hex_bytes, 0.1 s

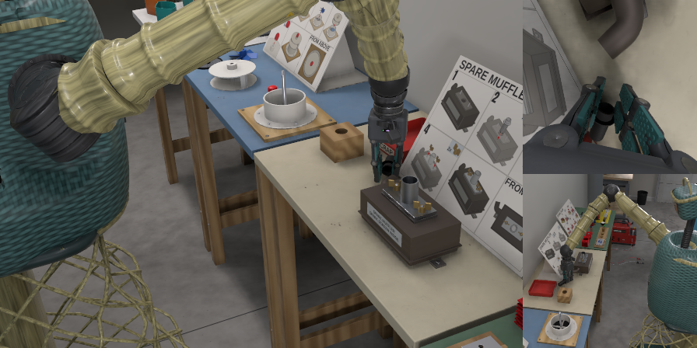R 228 781 1313, 0 100 0, -96 0 28, 25. Base. Camera 812, -4 50 86, 100 7 0

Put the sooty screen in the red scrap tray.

7F8812787800800800FFF800800800
